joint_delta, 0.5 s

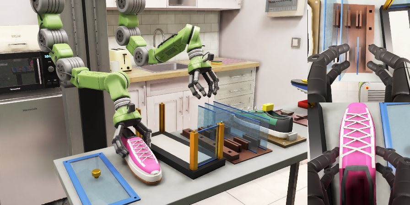R joints -18 3 31 58 4 -68 134, 649 -65 52, 60 -3 -80, -4 -100 0, 58, tips 19 -39 146, 18 35 146, -18 39 146, -18 -43 147. L joints 13 -13 56 73 42 -108 114, 585 281 184, 47 -2 -88, 1 -100 3, 34, tips 19 25 147, 18 -25 147, -18 -25 146, -18 25 146. Torso joints 828. Base. Camera 1422 -411 448, -85 46 -27, 48 88 -2

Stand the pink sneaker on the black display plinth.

R505462620570599323491485t500516497i500475493m500476495r500528495 L500500500500500500500501t500500500i500500500m500500500r500500500 B500500500
